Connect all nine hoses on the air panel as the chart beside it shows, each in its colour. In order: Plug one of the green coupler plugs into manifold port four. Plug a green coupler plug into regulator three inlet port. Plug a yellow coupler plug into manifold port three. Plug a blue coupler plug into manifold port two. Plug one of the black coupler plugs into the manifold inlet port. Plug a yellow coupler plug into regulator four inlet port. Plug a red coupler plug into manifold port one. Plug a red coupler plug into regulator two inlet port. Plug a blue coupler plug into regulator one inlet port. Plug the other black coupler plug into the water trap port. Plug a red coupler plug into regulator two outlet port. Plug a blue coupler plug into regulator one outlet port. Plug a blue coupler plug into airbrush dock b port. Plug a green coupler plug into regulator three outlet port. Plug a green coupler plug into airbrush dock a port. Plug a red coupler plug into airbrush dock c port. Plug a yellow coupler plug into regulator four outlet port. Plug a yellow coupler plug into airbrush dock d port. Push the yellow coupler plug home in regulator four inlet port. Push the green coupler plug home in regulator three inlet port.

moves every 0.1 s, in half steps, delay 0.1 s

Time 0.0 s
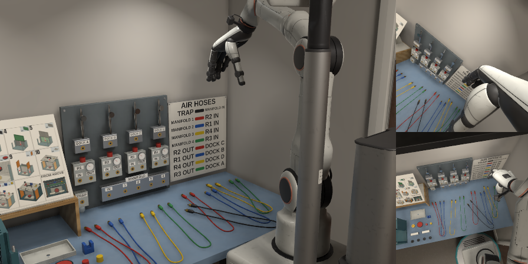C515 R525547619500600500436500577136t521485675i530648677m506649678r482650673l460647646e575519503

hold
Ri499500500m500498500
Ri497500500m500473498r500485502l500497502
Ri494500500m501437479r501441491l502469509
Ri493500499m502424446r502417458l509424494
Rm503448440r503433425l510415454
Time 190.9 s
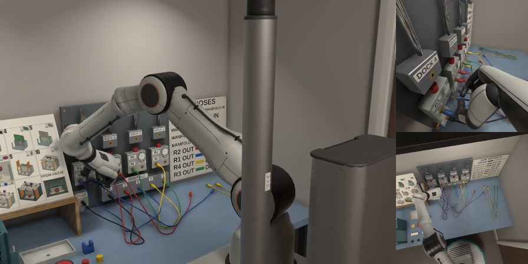C515 R403643606463585538583511555000t525551655i527578657m509565589r486561579l469559572e478542505

R497498507498504499500t501506497i500494497
R496496505498506499500
R498496505
R497498507
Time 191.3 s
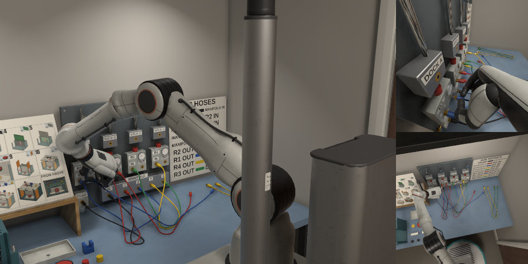C515 R402643607466586539585511552000t525551655i526578657m509565589r486561579l469559572e477545506

R499500506
R500498504
hold
R501496503t501507497i501493496
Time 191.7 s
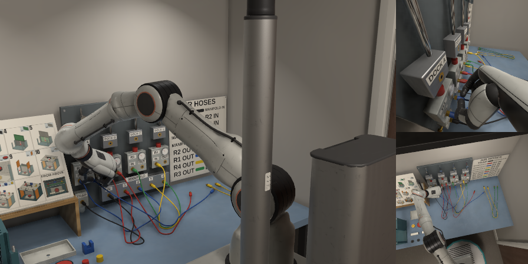C515 R402643608466586539585510552000t525551655i526578657m509565589r486561579l469559572e476547507

Rt501509497i501492496
Rt502510496i502491495
Rt502513494i502488493m500499501r500500501
R500496500t503519490i504483489l500500501
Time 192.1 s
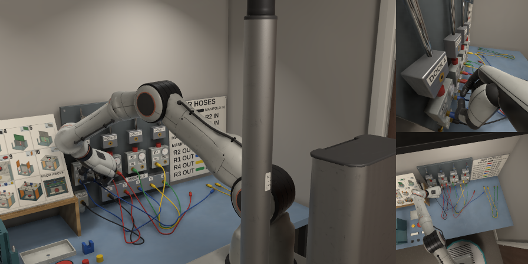C515 R402643608466586539585510552000t524551655i526578657m509564589r486561579l469559572e476547507

Rt503520490i504482489
R498494499i504481489
R497494501m500500499r500500499l501500500
Ri504481488
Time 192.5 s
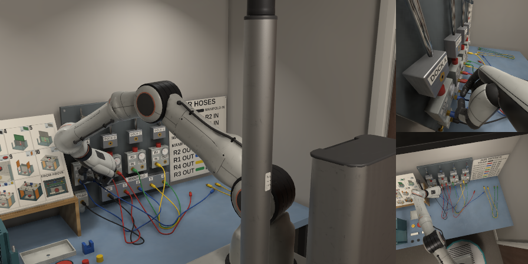C515 R401642608466586539585510552000t525552655i526578657m509564589r486561580l468559573e476547507

R498494504
R497494507
R494494508
R493496510
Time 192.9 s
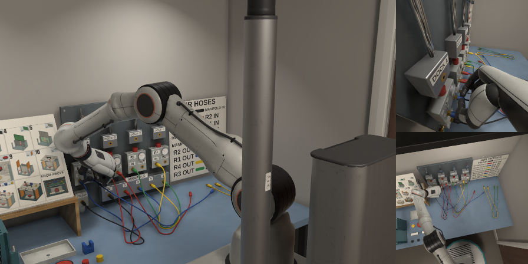C515 R401642609466586538585510552000t524552655i526578657m509564589r486561580l469559572e475548507

R493496510
R492494512
R492494512
R493494510
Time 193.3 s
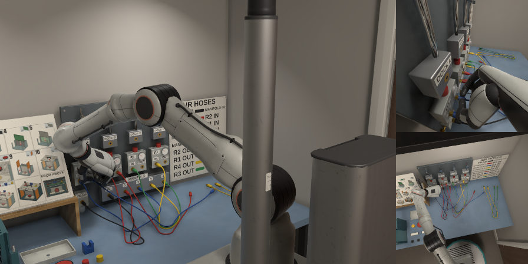C515 R400642610466586539585510552000t522553655i526579657m509564589r486561580l469559572e475550508

hold
hold
R499494502
R500494500
R503496497t507519490
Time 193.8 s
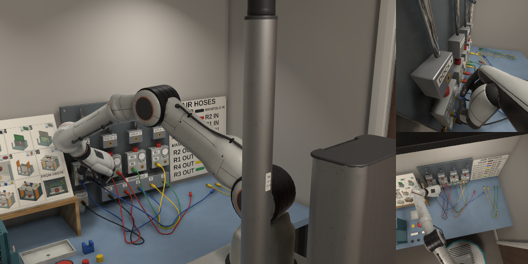C515 R400643610466586539585511552000t522553655i526579658m509564589r486561580l469559572e475549508

R504496495
hold
R503494497t505517491i503482488m500501500
Rt506519490i504480487
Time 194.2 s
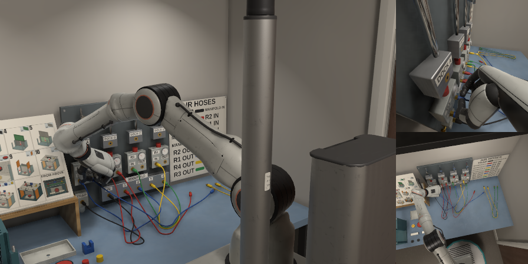C515 R400643610466586539585511552000t523552655i527578657m509564589r486561580l469559572e475549508

Rt505519490
R503498499
hold
hold
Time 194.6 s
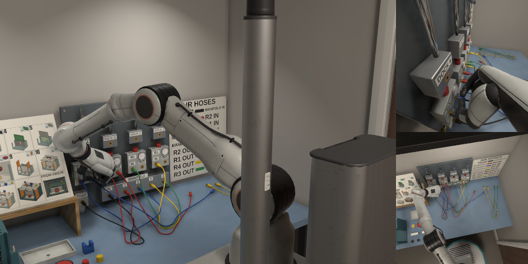C515 R400643610466586539585511552000t524552655i526578657m509564589r486561580l469559572e475549508

hold
Rt504517492i503483490
Rt502507497i502493496
Rt499499500i498500500
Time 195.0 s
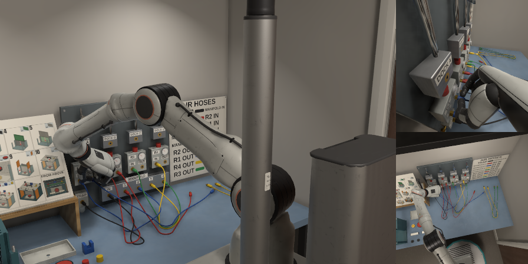C515 R400643610466586539585510552000t525553655i529579658m509564589r486561580l469559572e475549508

Rt499498500i494501500
Rt500497500i498502500
Rt500497500i499503500
Rt500496500i499505499m500500501r500500501l500500501
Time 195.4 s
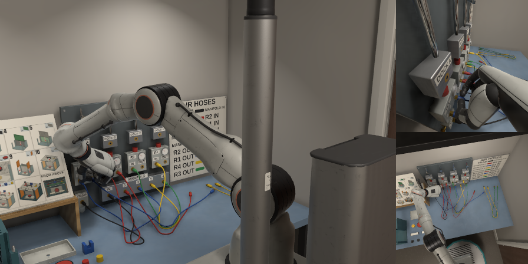C515 R400643610466586539585511552001t524550655i527580658m509564589r486561580l469559572e475549508

Rt500493500i498509499m500499507r500497504l500500504
Rt500496500m500499508r500497509l500499505
Rt500497500m499500508r500499506l501498504
Ri500501500m499500508r500499503l502496505
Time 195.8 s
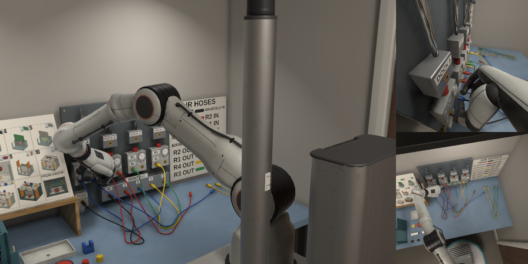C515 R400643610466586539585511552010t524545655i525589657m509563595r486558584l468559576e475549508

Rt501499499m500498506r500500503l501497505
Rm500498506l501499506
R510494492m500500503r500500503l501500503
R519486482t500501500m500500502r500500503l500500502
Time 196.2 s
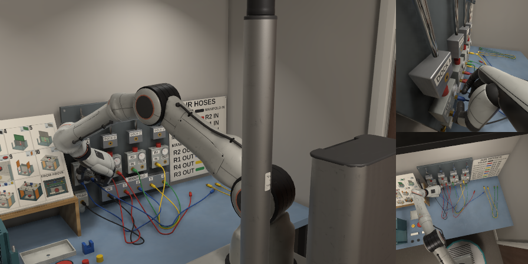C515 R400643610466586539585511552011t525544654i525590657m509561603r486558590l470555582e475549508

R531480479r500500503l500500501
R544478480m500500501r500500502
R563478496498500499500
R579480514
